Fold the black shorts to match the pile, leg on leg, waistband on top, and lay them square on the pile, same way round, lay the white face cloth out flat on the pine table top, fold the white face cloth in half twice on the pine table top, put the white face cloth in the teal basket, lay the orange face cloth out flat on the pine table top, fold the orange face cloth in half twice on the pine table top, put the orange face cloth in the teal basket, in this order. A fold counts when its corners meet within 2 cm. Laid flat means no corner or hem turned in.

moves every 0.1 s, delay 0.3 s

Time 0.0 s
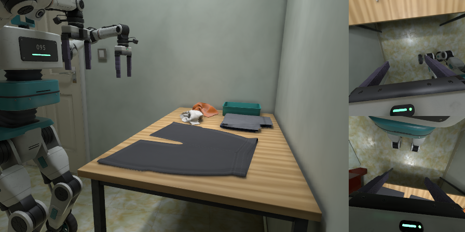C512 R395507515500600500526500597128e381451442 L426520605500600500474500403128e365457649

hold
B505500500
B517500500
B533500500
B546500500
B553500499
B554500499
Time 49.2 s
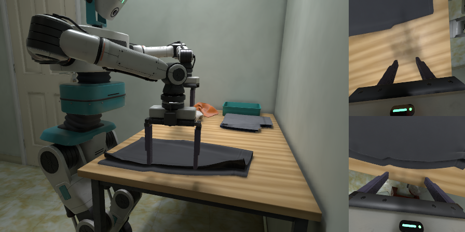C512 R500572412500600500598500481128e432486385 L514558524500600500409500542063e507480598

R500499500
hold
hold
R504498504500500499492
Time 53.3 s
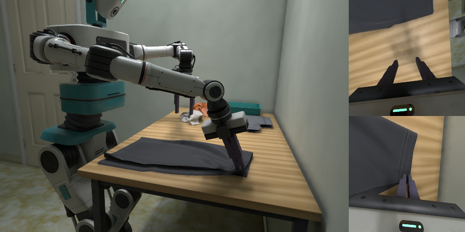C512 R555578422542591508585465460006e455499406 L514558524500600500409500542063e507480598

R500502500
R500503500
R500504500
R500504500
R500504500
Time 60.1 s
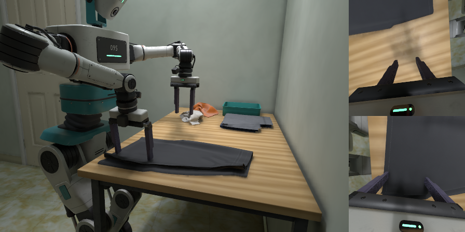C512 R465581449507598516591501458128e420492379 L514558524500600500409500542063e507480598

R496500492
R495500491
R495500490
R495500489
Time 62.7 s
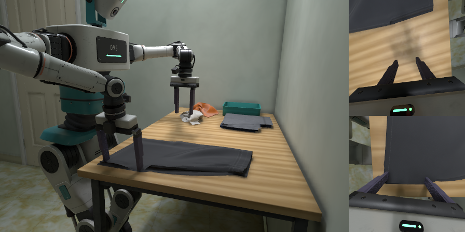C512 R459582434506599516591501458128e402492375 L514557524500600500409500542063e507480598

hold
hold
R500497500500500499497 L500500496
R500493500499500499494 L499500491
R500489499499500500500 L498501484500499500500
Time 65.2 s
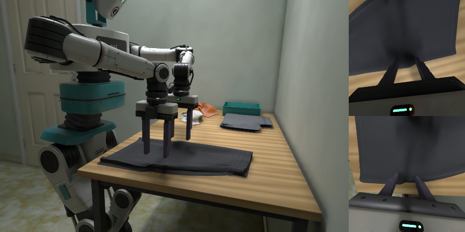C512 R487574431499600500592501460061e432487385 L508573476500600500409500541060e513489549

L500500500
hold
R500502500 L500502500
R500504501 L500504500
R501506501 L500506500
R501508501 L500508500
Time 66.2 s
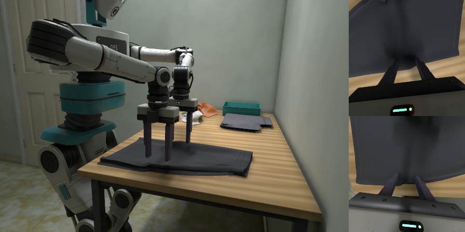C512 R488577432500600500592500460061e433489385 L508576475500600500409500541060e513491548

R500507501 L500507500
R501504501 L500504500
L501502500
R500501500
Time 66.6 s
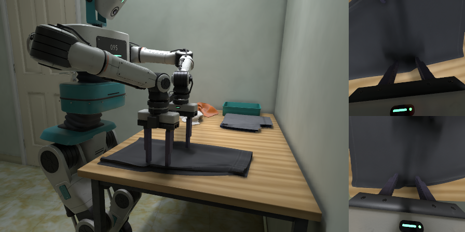C512 R488581432500600500592500460061e434491386 L507581475500600500409500541060e513493548

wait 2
R500501500 L500501500
R500502500 L500502500
L500502500
R500502500 L500502500
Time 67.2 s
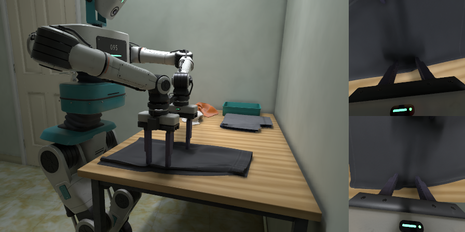C512 R489582432500600500592500460061e434492386 L508582475500600500409500541060e513494548

R500503500 L500503500
hold
R500503500500500500492 L500503500501500500492
hold
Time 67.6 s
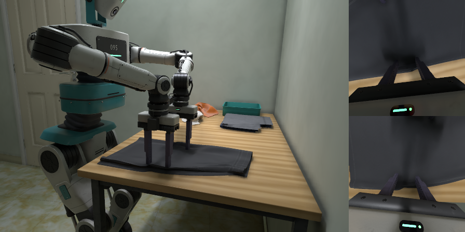C512 R489583432500600500592500460061e434492386 L507583475500600500409500541060e513494547

L500503500500500500500
hold
hold
hold
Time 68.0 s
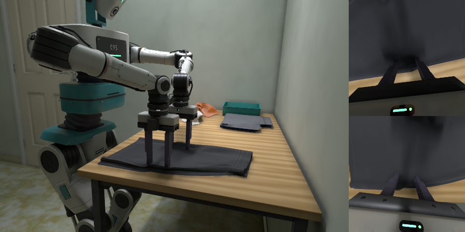C512 R489583432500600500592500460053e434492386 L507583475500600500409500540060e513494547

R500504500500501500493 L500504501500500500493
hold
L500503501
hold
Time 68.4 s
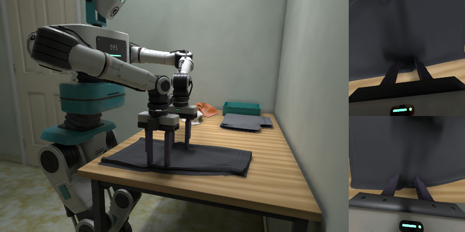C512 R489583432500600500592500460046e434492386 L507583475500600500409500541046e513494547

R499503500500500500493 L500504501501500500493
hold
hold
hold
R500504499500500501492 L500503500500500501492
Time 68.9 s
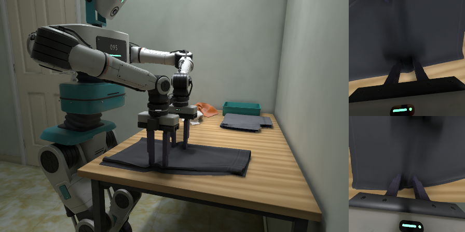C512 R489583433501600500592499460040e434492386 L507583475500600500409500541040e513494547

hold
hold
L500504501
R499504499500500500493 L500504501500500500493
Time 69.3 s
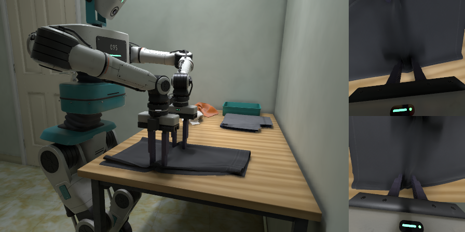C512 R489583433500600500592500460033e434492386 L507583475500600500409500540033e513495547

hold
hold
R499505500
R499505500500500501493 L500504500500500500492
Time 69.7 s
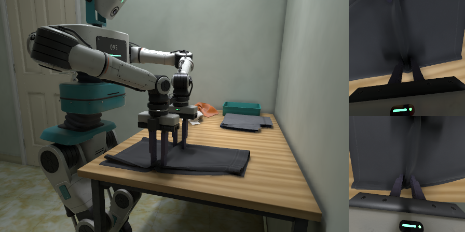C512 R489583432501600500592499460027e434492386 L507583475500600500409500540027e513495547

hold
R498505499 L500505501
hold
R498504499500500501492 L500504501501500500493
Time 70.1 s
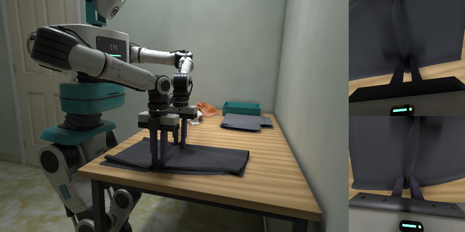C512 R489583433501600500592499460021e434492386 L507583475500600500409500540020e513495547

hold
hold
hold
R498504499499500501494 L501504500500500500494
hold
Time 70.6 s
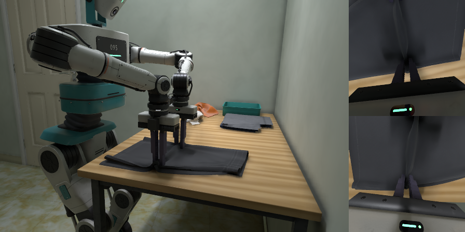C512 R489583433501600500592499460014e434492386 L507583475500600500409500540014e513495547

R498505499
hold
R498505499500500501495 L501503501500500500495
R498504499500500501495
L501504500500500500495
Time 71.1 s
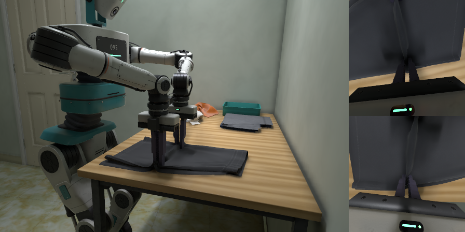C512 R489583433501600500591499460010e434492386 L507583475500600500409500540011e513495547

R498505499
hold
hold
hold
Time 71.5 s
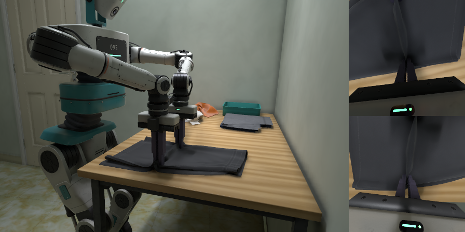C512 R489582433501600500591499460008e434492386 L507583475500600500409500540004e513495547

R498504499
hold
hold
R498505499
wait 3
R498502499 L501501501
R498498499 L501497501
R499493499 L501493500501500500490
R499488499 L501487500
R499483499 L500483500
R500481499 L500481501
R500480500 L500480501
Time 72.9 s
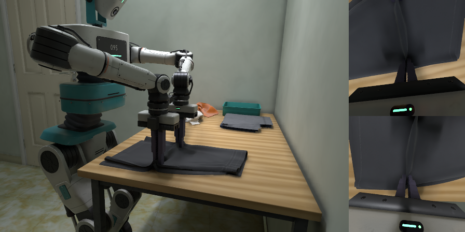C512 R489581433501600500591500460008e434492386 L507581475500600500409500540004e513494547

R500480500 L500480500500500500500
R500480499 L500480500
R500480499 L500480501
R500482500 L500482501
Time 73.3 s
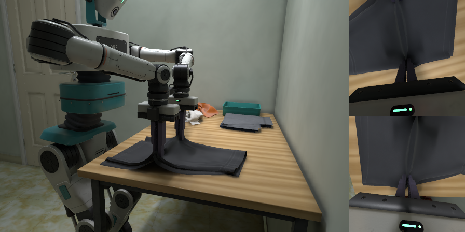C512 R489573433500600500592500460008e433488385 L507573475500600500409500540004e513490548

R500485500 L500485500
R500489499 L500489500
R499493499 L500493500
R500497500
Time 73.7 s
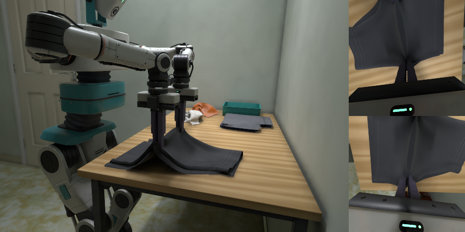C512 R489565433500600500591500460008e432485385 L507564475500600500409500540004e514486549

hold
L500500501
hold
hold
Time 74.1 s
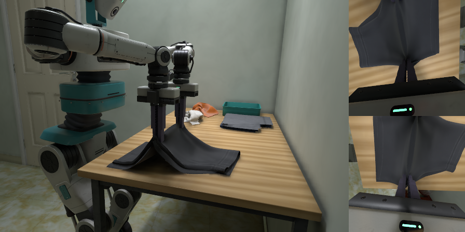C512 R489561432500600500591500460008e431483385 L507561475500600500409500540004e513484549

R500502499 L501502500
R501506499 L502506499e499499497
R502510499e502503501 L502510499
R503512499e505501503 L503512499
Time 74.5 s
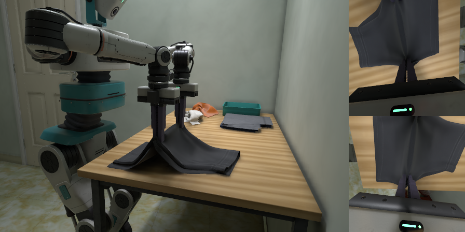C512 R489561433500600500591500460008e431483385 L507561475500600500409500540004e514484550

R504516498 L503516499
R503520498 L504520499
R504520498 L505520498
R504520498 L504520499
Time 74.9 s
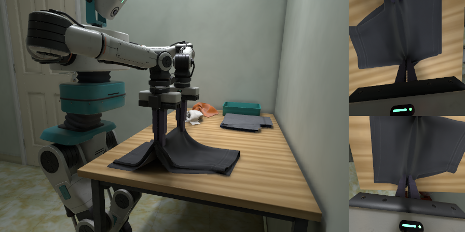C512 R490566432500600500591500460008e432484385 L508566475500600500409499540004e513484548

R504520498 L504520499
R504519498 L504519498
R503517498 L504518499
R502515498 L504515499
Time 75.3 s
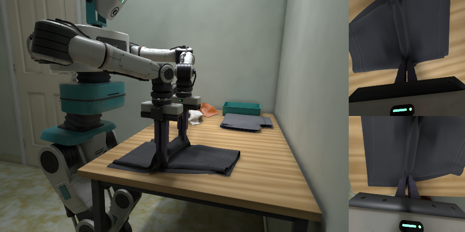C512 R492575431500600500592500460008e434489386 L510574474500600500409500541004e513490547

R502512498 L503512500
R501512498 L502512501
hold
hold
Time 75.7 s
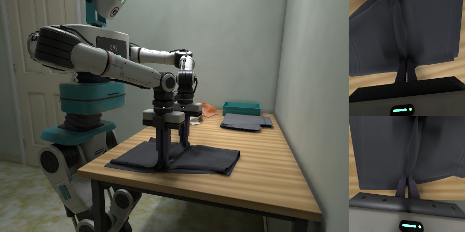C512 R493580431501600500591499460008e435492387 L512580473500600499409500540004e513494546

R499508497
hold
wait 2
R499506497 L502506502
R499505497 L502505502
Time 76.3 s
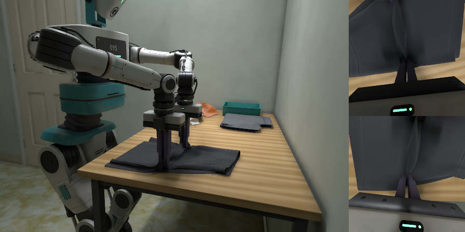C512 R494581431501600501592499460008e436493387 L512581473500600500409500541004e512494545

R499505497 L502504502
R499505497499500501510 L502504502501500500510
R499506497 L502506501501500500504
R499507498499500501507 L501507501501500500507
R498506498 L500506502
R497504499 L499504502500499499509
R496504499 L499503503
R495504500500500501507 L499503502501500500506
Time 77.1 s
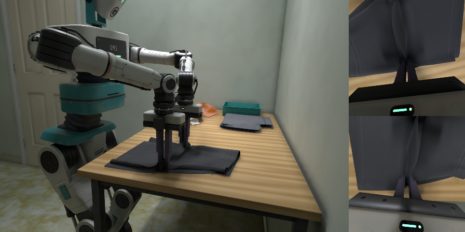C512 R494582431501600500592499460018e436493387 L512581473500600500409500541007e512495545

R495504500 L498504502
R494504500500500501514 L498504502500500500506
R494504501 L498503503
R496504500500501501506 L498503502500500501505
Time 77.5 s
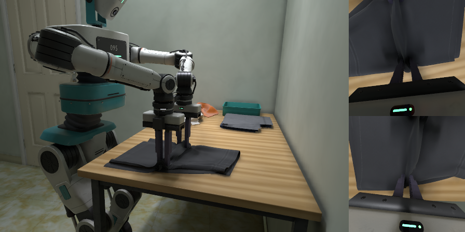C512 R493581431501600500592499460016e435493387 L511581474500600500408500540020e513494546

R495504500 L498504502501500501500
R496503500500500501505 L498503502501500500505
R495504500 L497503502
R496504500 L498504502
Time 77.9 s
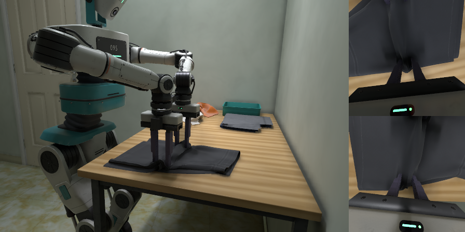C512 R492582432501600500592499460036e434493387 L510581474500600499409500540031e513494547

R496504500
L499503502
L499503502
hold
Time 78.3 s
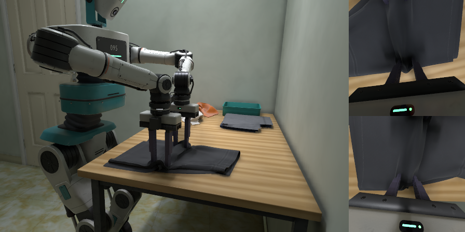C512 R491582432502600500592499460041e434493386 L509581474501600500409501541036e513494547

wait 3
R497500500 L499499502
R497495500500500502497 L499494502
R498487500500500502496 L500487501
R500480500500500501505 L500480500
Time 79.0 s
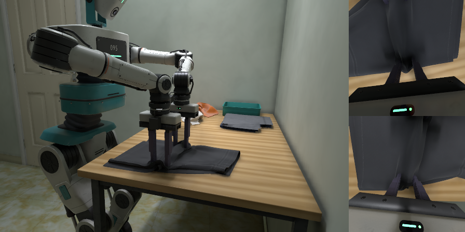C512 R491582432502600500592498460041e434493386 L509581475501600500409501541036e513494547

R505477499 L499477500
R510478498500500500490 L497478500500500501497
R520485496 L494486501500500501497
R527493494 L493494501
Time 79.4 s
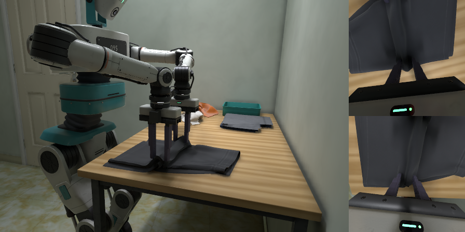C512 R490575432500600500592500460041e434490386 L509575475501600500409500540036e513492548

R530497494 L491498501
R531498493 L490498502
R531499493 L491498502
R531499494 L491499502500500500496
